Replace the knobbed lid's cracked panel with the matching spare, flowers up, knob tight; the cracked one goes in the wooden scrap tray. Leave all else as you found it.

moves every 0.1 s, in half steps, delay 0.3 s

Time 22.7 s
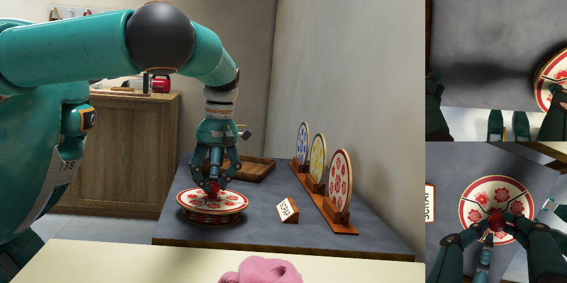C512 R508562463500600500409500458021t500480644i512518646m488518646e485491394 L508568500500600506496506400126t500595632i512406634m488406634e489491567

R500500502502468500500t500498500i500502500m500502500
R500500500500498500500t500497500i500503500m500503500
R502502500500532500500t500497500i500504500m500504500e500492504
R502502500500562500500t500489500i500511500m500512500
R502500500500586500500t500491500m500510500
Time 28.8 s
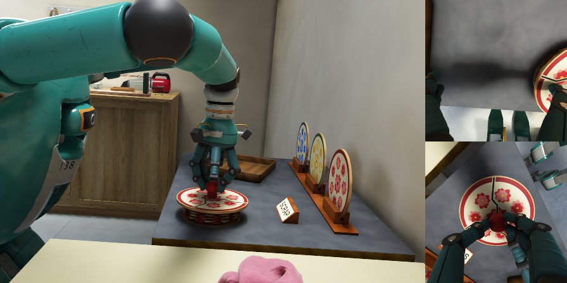C512 R508562463500600500411500546021t500483645i512520646m488520646e484488394 L508568500500600506496506400126t500595632i512406634m488406634e489491567

R500498502500390500500e502508502
R500500502502394498500t500524489i500481493m500480493
R498500502502404498500t500508497i500493498m500493498
R498500502500422500500t500499500i500501500m500501500e500500500
R498500502500456500500t500498500i500502500m500502500
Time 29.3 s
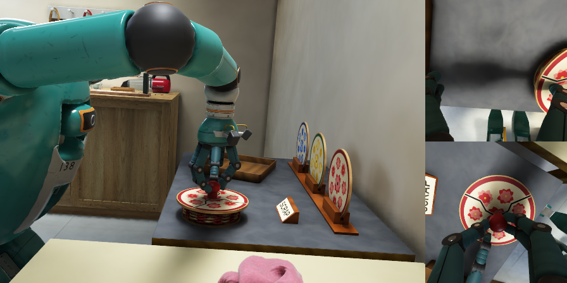C512 R508562463500600500415500447021t500482645i512520646m488520646e485491394 L508568500500600506496506400126t500595632i512406634m488406634e489491567

R500500500500492500500t500498500i500503500m500503500 Lt500498502
R500500498500530500500t500497500i500504500m500504500
R500500498500562500500t500487500i500511500m500511500
R500500498500586500500i500509500m500508500
R500500500500602502500t500491500i500505500e498490500 Lt500498501
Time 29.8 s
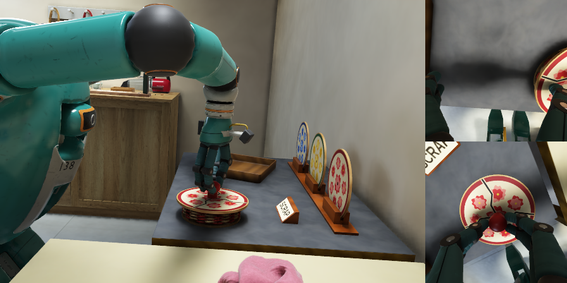C512 R508562463500600500444500417027t500479645i512523646m488523647e485492394 L508568500500600506496506400126t500595632i512406634m488406634e489491567

R502500500500608502500t500497500
R502502498498610502500 Lt500498501
R500502498498610502500e498488500
R500500498500610500500
R500498498500610500500
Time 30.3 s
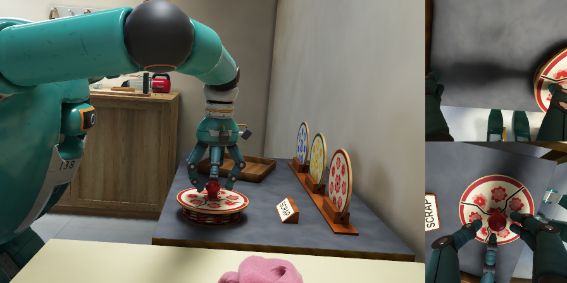C512 R508562463500600500400500491048t500467645i512532646m488532647e484490394 L508568500500600506496506400126t500594632i512406634m488406634e489491567

R498500498500608502500e498486504
R498500500498608502500
R498500500498610500500
R500500498500610500500e498488504
R500500498500610502500
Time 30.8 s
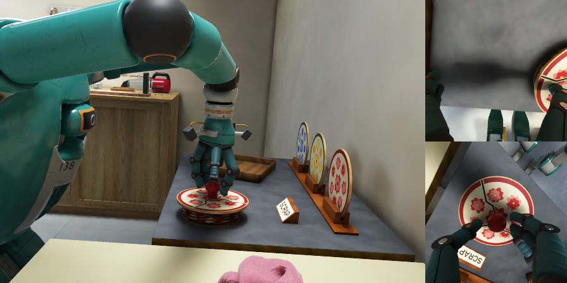C512 R507562463500600500442500581048t500467645i512532646m488532647e484487394 L508568500500600506496506400126t500594632i512406634m488406634e489491567

R498500500500610502500e498488504
R498502500500610500500
R498500502500608500500e499484508
R500500502500608502500
R500500502500610502500e497484508
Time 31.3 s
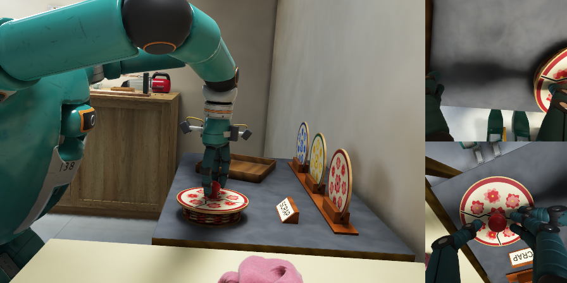C512 R507562463500600500551500586048t500467645i512531646m488532647e483483395 L508568500500600506496506400126t500594632i512406634m488406634e489491567

R498502500498610502500 Lt500499501
R500498502498610500500
R500500502500610500500e497482510
R500500502500608500500
R500500500500610502500t500504500i500496500m500496500
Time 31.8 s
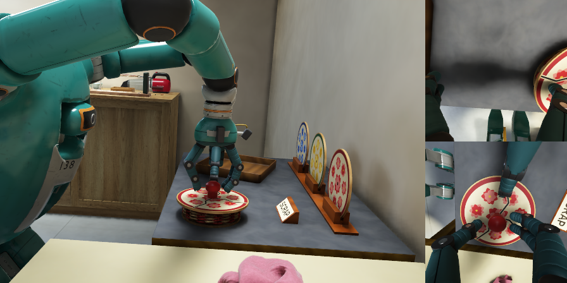C512 R507562463500600500599500510048t500467645i512531646m488532647e483480397 L508568500500600506496506400126t500594632i512406634m488406634e489491567

R502500500500610500500t500505500i500495500m500495500e495478510
R502500500500608500500t500505500m500495500
R502500502500594500500t500505500i500495500m500495500
R502502500500576502500t500505500i500495500m500495500
R500500500500544500500t500505500m500495500 Lt500498501
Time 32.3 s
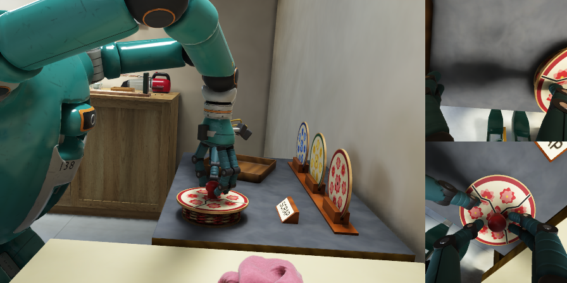C512 R507562463500600500559500419041t500471645i512528646m488528647e482475399 L508568500500600506496506400126t500595632i512406634m488406634e489491567

R500500500500516500500t500505500i500496500m500495500
Rt500505500i500496500m500495500
R500500500t500505500i500496500m500495500
Rt500499500i500495500m500501500
Rt500512496i500492498m500491497
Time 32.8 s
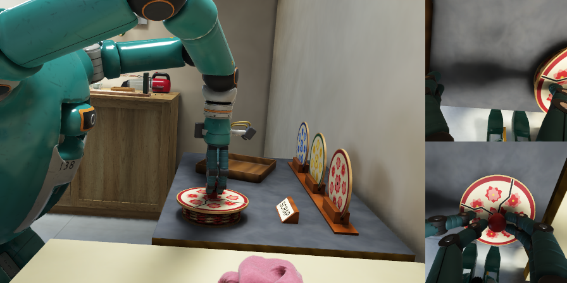C512 R507562463500600501516501401027t500478645i512522646m488522647e481473401 L508568500500600506496506400126t500595632i512406634m488406634e489491567

R500500500500494500500t500524489i500483493m500481493e498494504
R500500500500466500500t500527487i500481492m500479492 L500502502
R500500500500436500500t500523489i500483493m500482493 L500504502
R500500500500414498500i500482493m500481493
R498498498500398498500t500523490e503516490
R498498498500392500500
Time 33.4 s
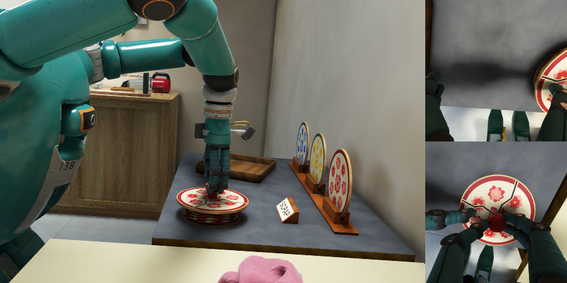C512 R507562463500600500534500406022t500481645i512519646m488519646e481473401 L508568500500600506496506400126t500595632i512406634m488406634e489491567

R500498498500390500500t500526488i500480492m500479492e501512488 Lt500497502
R500498498502390500500t500529485i500478490m500477490
R500498498502390500500t500532483i500475489m500474489
R500500498500390500500e501512492
R502498498500390498500t500531483
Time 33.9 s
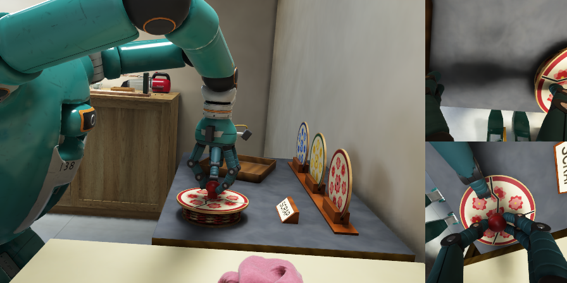C512 R507562463500600500597500475022t500481645i512519646m488519646e482477398 L508568500500600506496506400126t500595632i512406634m488406634e489491567

R502498500500392498500 Lt500497502
R502498500500392500500e502512494
R502498498500390500500 Lt500498503
R502500500500390500500
R502500500502390500500e502512496
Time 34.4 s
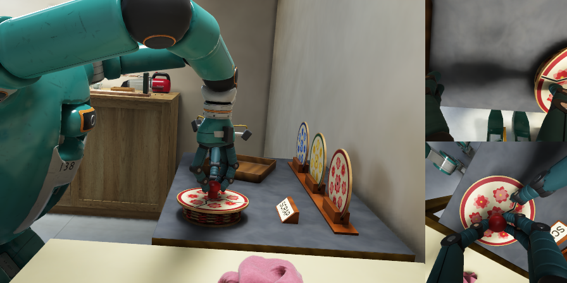C512 R507562463500600500570500571021t500481645i512519646m488519646e483482396 L508568500500600506496506400126t500594632i512406634m488406634e489491567

R500498502502390500500
R500498502500390498500 Lt500498501
R502498502500390498500e502510498
R502498500500390500500 Lt500498500
R500498502500392500500e502510500
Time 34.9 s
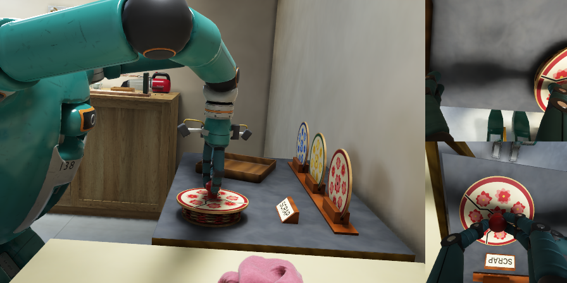C512 R507562462500600500474500597021t500482645i512519646m488519646e484486394 L508568500500600506496506400126t500594634i512406634m488406634e489491567

R500498502502392500500
R500498502502390500500e500504496 Lt500498501
R500500500500390498500 L500502500
R500498502500390498500
R500498502500390498500e502510502
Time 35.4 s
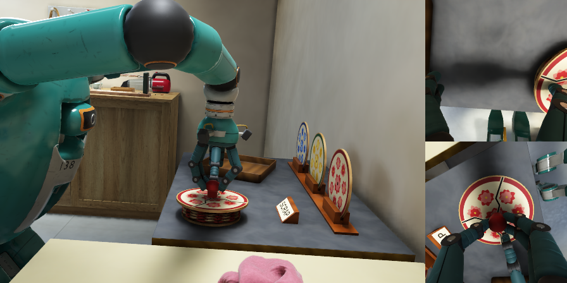C512 R508562463500600500404499526021t500482645i512519646m488519646e484489394 L508569500500600506496506400126t500594632i512406634m488406634e489491567

R500498502502392500500t500524489i500480492m500480492
R498498502502404500500t500508497i500493498m500493498
R498500500500424498500t500499500i500501500m500501500e500502498
R498498500500456498500t500498500i500502500m500502500
R500498500500492500500t500498500i500503500m500503500
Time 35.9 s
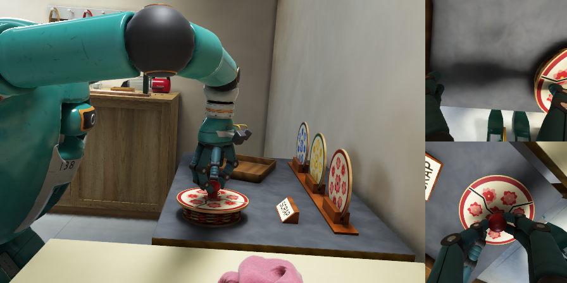C512 R508562463499600500427500431022t500481645i512520646m488519646e485492394 L508568500500600506496506400126t500594632i512406634m488406634e489491567

R500498500500528500500t500497500i500504500m500504500
R500498498500558500500t500489500i500510500m500510500 Lt500499502
R502500498500584502500t500490500e498488500
R502500498500602502500
R502500500500608500500 Lt500498501
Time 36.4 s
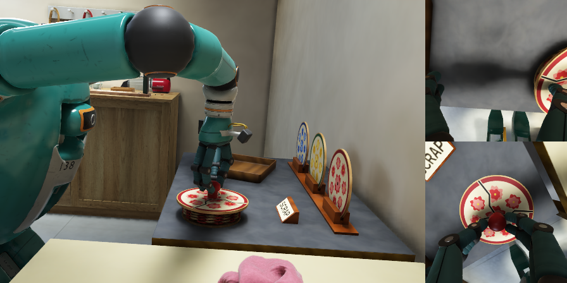C512 R507561463500600500436500423030t500477645i512524647m488524647e485492394 L508568500500600506496506400126t500594632i512406634m488406634e489491567

R500500498500610500500e498488502
R500500498500610502500
R500500500500610502500
R500502498498610502500e498490500
R500500498498608502500
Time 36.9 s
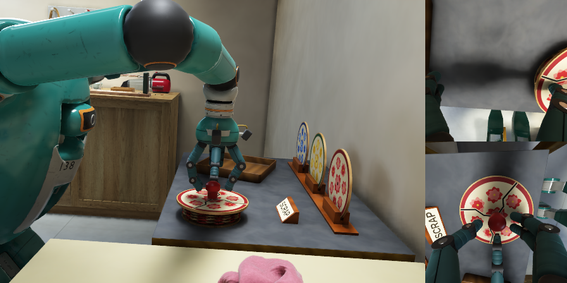C512 R508561463500600500401500510047t500468645i512532647m488532647e484489394 L508568500500600506496506400126t500594632i512406634m488406634e489491567

R498498500500610500500e498488502
R498500500500610500500
R500500498500608502500e496482502
R500500498500610502500
R498500500500610500500
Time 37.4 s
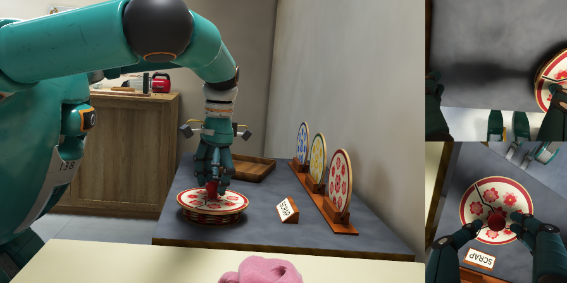C512 R507561463500600500459500591048t500468645i512532647m488532647e484487394 L508569500500600506496506400126t500595632i512406634m488406634e489491567

R496502500498608502500e500486506
R500500502500608502500
R500500502500610500500
R498498500500610500500e497482508
R498500500500610502500
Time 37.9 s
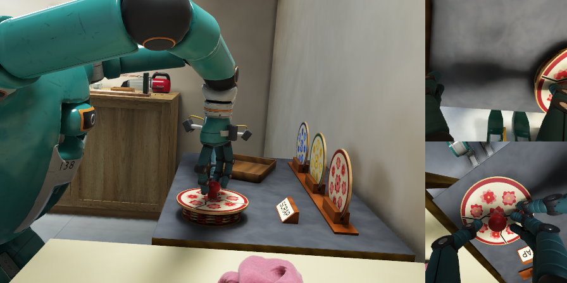C512 R507561463500600500557500582048t500468645i512532647m488532647e483483395 L508569500500600506496506400126t500595632i512406634m488406634e489491567

R500500502500610502500
R502502502498610500500e497482508 Lt500498501
R502500502498608500500
R500500502500608502500t500504500i500496500m500495500e497482512
R500500500500610500500i500495500
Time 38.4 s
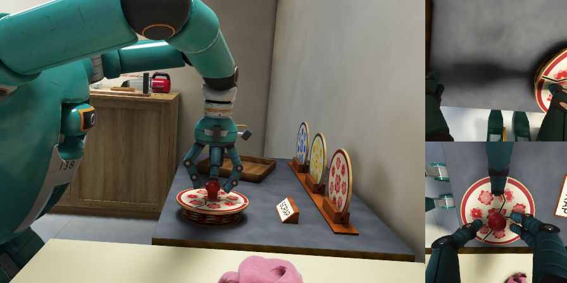C512 R507561463500600500600500491048t500468645i512532647m488532647e482479397 L508568500500600506496506400126t500595632i512406634m488406634e489491567

R502500500500608500500t500504500i500495500m500495500
R502500502500594500500t500504500i500495500m500495500e497484512
R502500502500574500500t500504500i500495500m500495500
R500498500500542500500t500504500i500495500m500495500
R500500500500514500500t500504500i500495500m500495500
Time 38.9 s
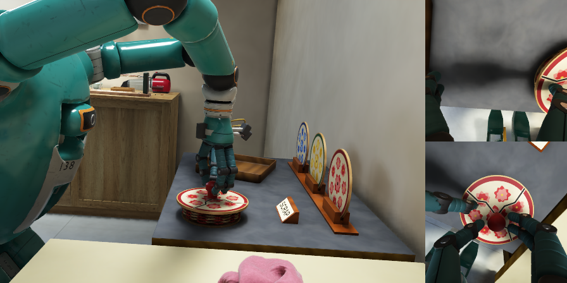C512 R507561463500600500545500411039t500471645i512527647m488527647e482474400 L508568500500600506496506400126t500594632i512406634m488406634e489491567

Rt500504500i500495500m500495500
R500500500500500500500t500504500i500495500m500495500 Lt500498502
Rt500504500i500495500m500499500
Rt500505498i500496498m500495498
Rt500518493i500487495m500485495
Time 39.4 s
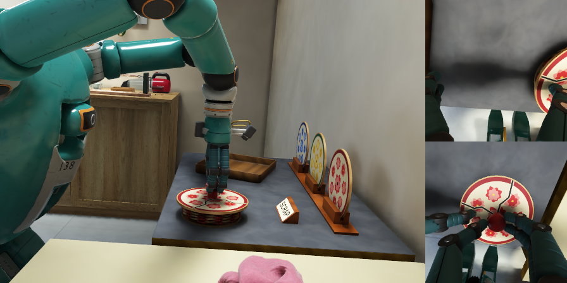C512 R507561463500600500519500402025t500478646i512520647m488520647e481472401 L508568500500600506496506400126t500594633i512406634m488406634e489491567

R500500500500498500500t500528486i500478490m500477490
R500500500500492500500i500479491 Lt500499501
R500500500500474500500t500528486i500478491m500477490
R500498500500454500500
R500498500500426500500t500528486e502508494
R500498500500404500500t500529486i500477491m500476490 Lt500499500
R500498500500394500500t500529485i500477490
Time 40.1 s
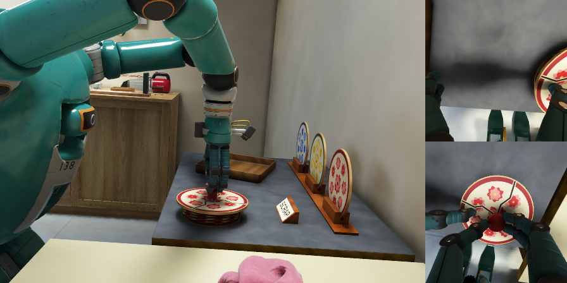C512 R507561463500600500529500404021t500480644i512518646m488518646e481473401 L508568500500600506496506400126t500594633i512406634m488406634e489491567

R500498498502390500500t500530484i500476489m500475489e503518488
R500500498502390500500
R500500500500390500500e503516492
R500500500500390500500
R500500500502390500500e502512494
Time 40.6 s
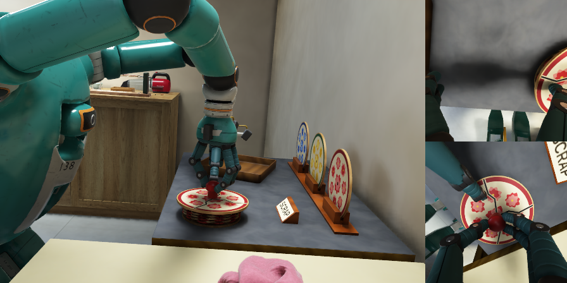C512 R507561463500600500592500461021t500480644i512518646m488518646e482477398 L508568500500600506496506400126t500595632i512406634m488406634e489491567

R500500500502390500500
R500500500500390498500
R500500500500392498500e502510496
R500500500500392500500
R500498500500390500500
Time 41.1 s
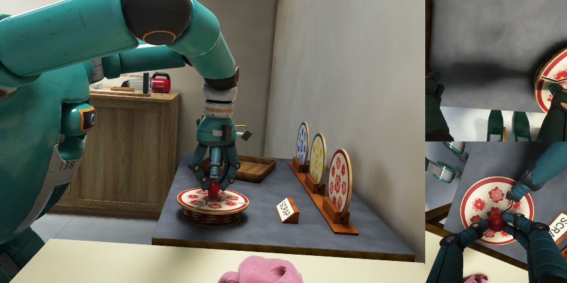C512 R507561463500600500580500560021t500480644i512518646m488518646e483482396 L508569500500600506496506400126t500595632i512406634m488406634e489491567

R502498500500390500500e502510498 Lt500499502
R502500500500390500500
R500498502502390498500
R500500502502390498500e502510498
R500500502500390500500
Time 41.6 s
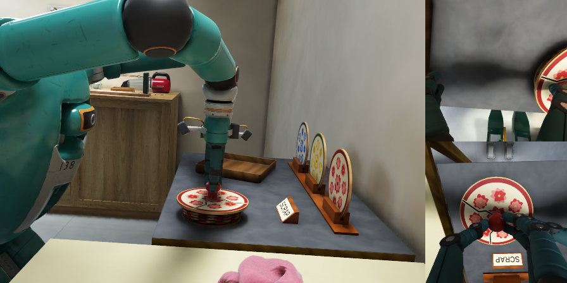C512 R507561463500600500489500599021t500480644i512518646m488518646e484485395 L508568500500600506496506400126t500595632i512406634m488406634e489491567

R500498502500392500500
R500498500500390498500e500506496 Lt500498500
R500498500500390498500
R500500502500390500500
R500502500500392500500e502512498 Lt500499500
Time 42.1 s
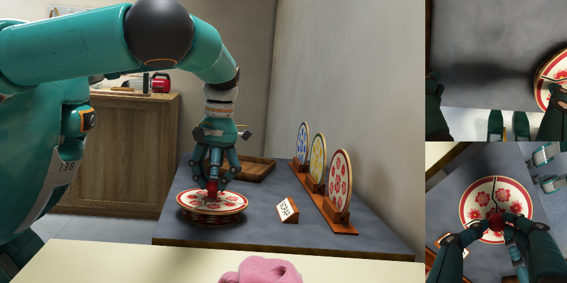C512 R508561463500600500408500540021t500480644i512518646m488518646e484489394 L508568500500600506496506400126t500595633i512406634m488406634e489492567

R500500500502394500500 Lt500499500
R500500500502412500500
R500500500500436498500e500500500 Lt500499501
R500496500500466498500
R500492500
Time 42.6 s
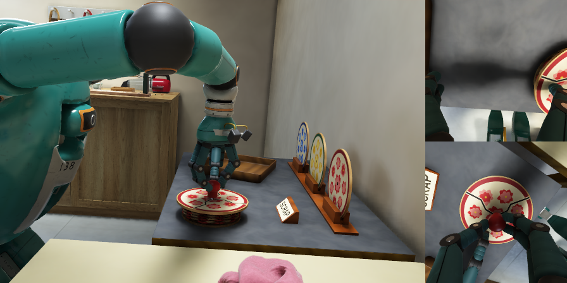C512 R508561463500600500419500442021t500480644i512518646m488518646e485492393 L508569500500600506496506400126t500594632i512406634m488406634e489491567

R500488500
R500486500
R500486500 Lt500499502
R500490500
hold
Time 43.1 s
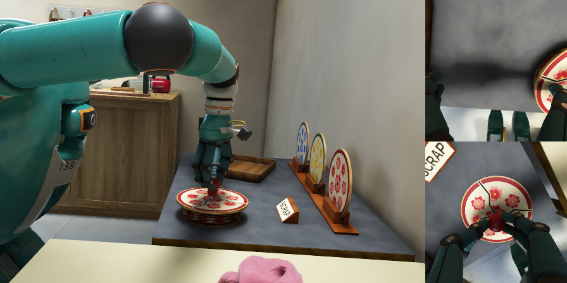C512 R508560463500600500439501420021t500480644i512518646m488518646e484491393 L508568500500600506496506400126t500594632i512406634m488406634e489491567

hold
hold
R499500488500504500500 L500496500
R498500472500508500500 L500488498
R496502448500514500500 L499480490t500499500
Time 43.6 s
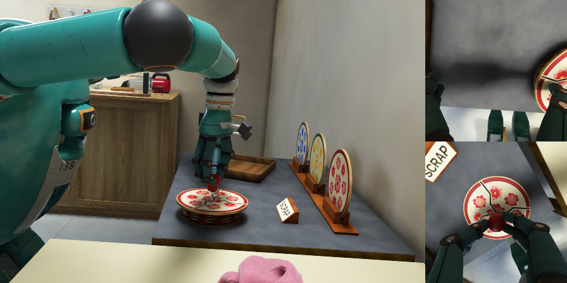C512 R507557463500600500439500421021t500480644i512518646m488518646e484490393 L508569500500600506496506400126t500595633i512406634m488406634e489491567

R495504428500522500500 L500476478t500500499
R491504408500530502500e458492427 L499478456498500500500
R490502396500532502500e446488418 L497482438496500500500t500501499
R490504392498534500500e442494422 L498490424496500500500
R490506394498534500500e438498426 L498496414496500500500
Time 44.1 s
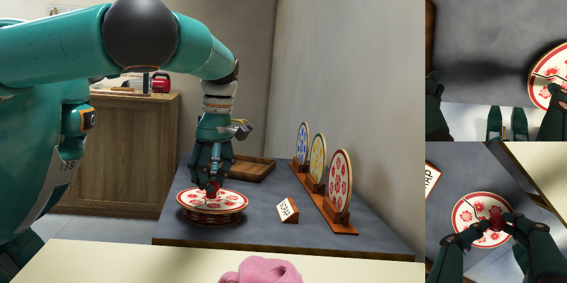C512 R506558450500600501429501430021t500480644i512518646m488518646e480490384 L508564497500600506496506400126t500594633i512406634m488406634e489490565

R493504406500528502500e441498438 L497500412496500500500
R494502422500524500500e451494456 L498496414494500498500
R496502448498516500500 L496498426
R498500470498510500500 L497498440496498500500
R499500488 L499500462
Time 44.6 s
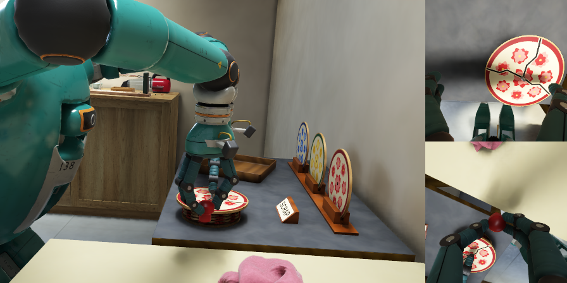C512 R504559422500600501411500454021t500481644i512518646m488518646e464488363 L507562474500600503496503400126t500594632i512406634m488406634e494490548

L500500480
R500500500
hold
hold
L500500500
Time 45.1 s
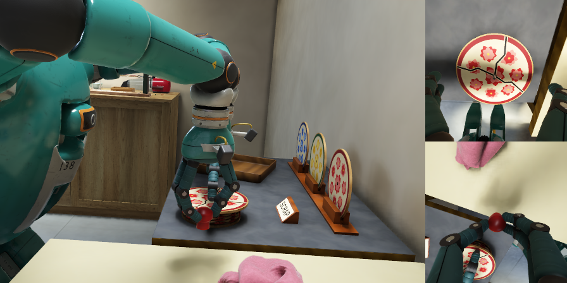C512 R503559417500600500408500460021t500481644i512518646m488518646e459488359 L506562463500600500497500400126t500594632i512406634m488406634e494492536

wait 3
L500506500i500499499m500499499
L500512502t500497502i500501500m500501500
L500522502500502498500t500501500i500499499m500499499
L500530504t500497502i500502501m500502501e502510498
L498534504t500499501i500502501m500502501e502512498
L498530504t500497502e502512500
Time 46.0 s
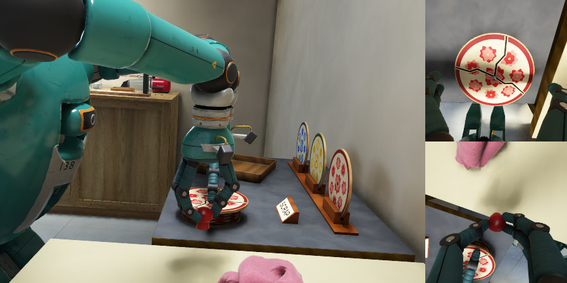C512 R503559417500600500408500460021t500481644i512518646m488518646e459488359 L506564463500600500497500400126t500593633i512407634m488407634e495492536

L498520502t500500501
L500508500t500498501i500502501m500502501
L500502500t500501500i500501501m500501501
hold
L500500500t500501499
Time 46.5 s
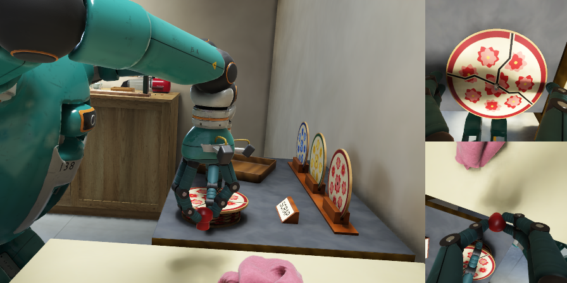C512 R503559417500600500408500460021t500481644i512518646m488518646e459488359 L506571464500600500496500400126t500592635i512408635m488408635e495495536

Lt500494504i500504503m500504503
Lt500492505i500506504m500506504
Lt500495504
Lt500495503i500505503m500505503
Lt500496503i500504503m500504503
Lt500499500i500499500m500499500
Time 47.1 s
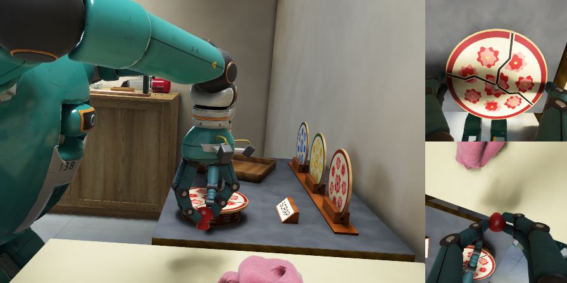C512 R503559417500600500408500460021t500481644i512518646m488518646e459488359 L506571463500600500496500400126t500588637i512412638m488412638e495495536

Lt500497502i500502501m500502501
Lt500494503i500505502m500505502
Lt500493503
L500498500t500492504i500506503m500506503
L500492500
L500484500
L500476500
L500472500
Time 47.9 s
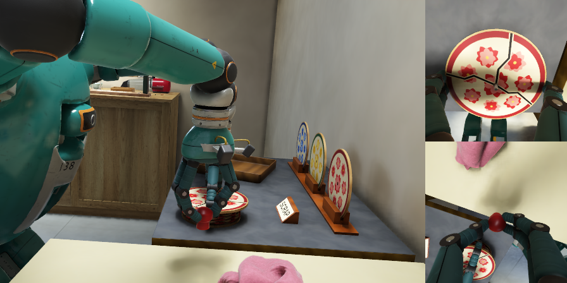C512 R503559417500600500408500460021t500481644i512518646m488518646e459488359 L506571463500600500496500400126t500584640i512415640m488415640e495495536

L500472500
L502476500
L502484500
L500492500
hold
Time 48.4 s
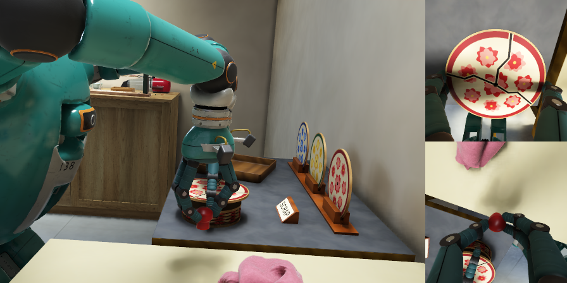C512 R503559417500600500408500460021t500481644i512518646m488518646e459488359 L506565463501600500496500400126t500584640i512415640m488415640e495492536

hold
hold
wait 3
L503500512
L506502528500496500500
L510502551500492500500
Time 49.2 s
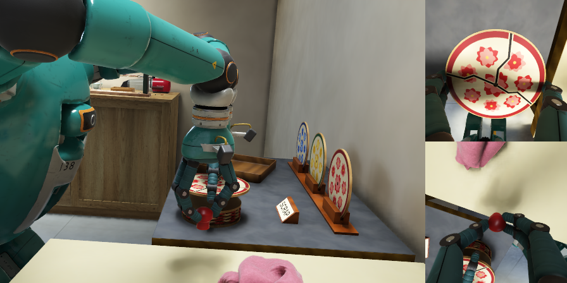C512 R503559417500600500408500460021t500481644i512518646m488518646e459488359 L506562463501600500496500400126t500584640i512415640m488415640e494491537

L515500571500490500500
L519500591500490500500
L522502603500488500500
L522502605500486502500e476492586
L522500605500486502500t500494503i500506503m500506503
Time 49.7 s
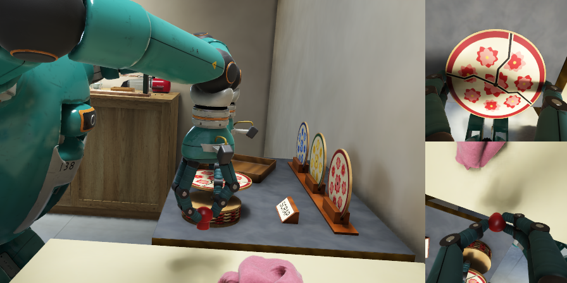C512 R503559417500600500408500460021t500481644i512518646m488518646e459488359 L509563476501600500502500400126t500584640i512415640m488415640e494491547

L522500607502486500500
L520504607502486500500
L522502605500486500500
L522502605500486500500
L522500605500486500500e456492559
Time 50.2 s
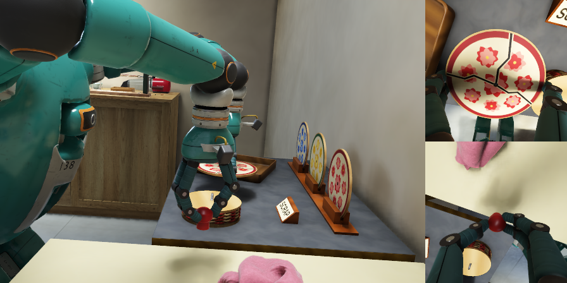C512 R503559417500600500408500460021t500481644i512518646m488518646e459488359 L516563506500600500515500401126t500584640i512415640m488415640e487489571

L522500607502486500500
L522500607502488500500
L522504605502488502500
L521504599500486500500
L519510589500488498500
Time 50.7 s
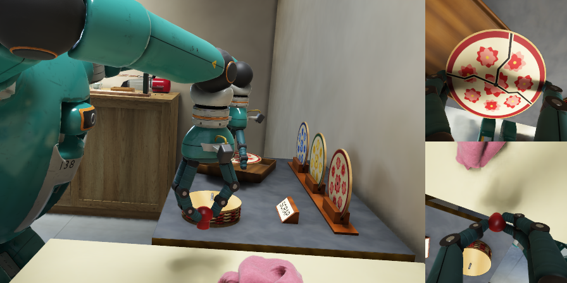C512 R503559417500600500408500460021t500481644i512518646m488518646e459487359 L522563535500600500528500404126t500584640i512415640m488415640e475489589

L513522569502492500500
L509532545502494500500
L506540524
L501544508
L500538500
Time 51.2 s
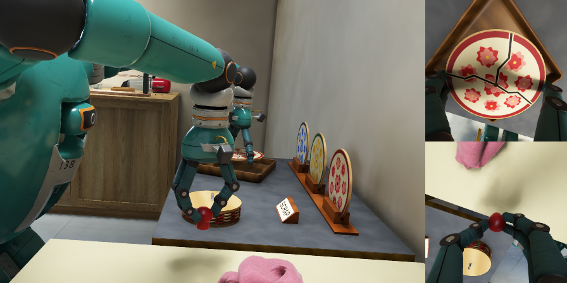C512 R503559417500600500408500460021t500481644i512518646m488518646e459488359 L527567558500600500537500407126t500584640i512415640m488415640e466491598

L500526500e504504498
L500512500e502496498
Lt500495502i500505502m500504502
Lt500498501i500502501m500501501
Lt500501500i500499500m500499500
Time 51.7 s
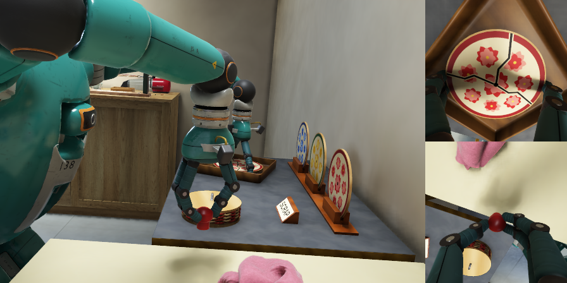C512 R503559417500600500408500460021t500481644i512518646m488518646e459488359 L527576560500600500538500408126t500584640i512415640m488415640e467494599

Lt500502499i500497498m500498498
Lt500503498i500496497m500497497
Lt500504496i500495496m500495496
Lt500506495m500495496
Lt500506495m500497498
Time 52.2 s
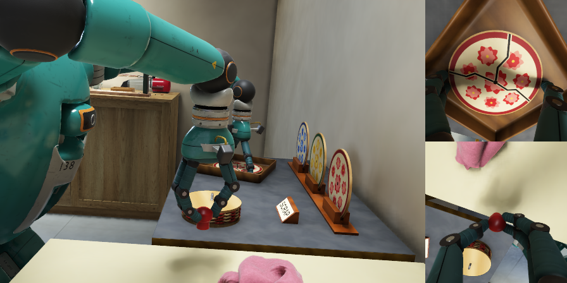C512 R503559417500600500408500460021t500481644i512518646m488518646e459488359 L527576560501600500538500408126t500586639i512414639m488414639e467494598

Lt500503498
L500496500
L500488500t500499501
L502474496500500498500
L503460492501500492500
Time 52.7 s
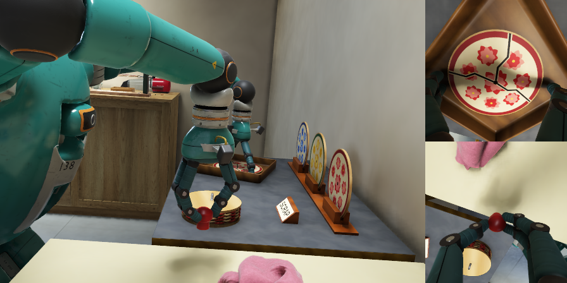C512 R503559417500600500408500460021t500481644i512518646m488518646e459488359 L527577560500600500538500408126t500593633i512409636m488409635e467494598

L506454477503504484500t500502499i500498499m500498499
L513456457504506478500
L521466434506508471500
Rt500529485i500475488m500474488 L530478416508510467500t500501499i500499499
L535484403507510463500
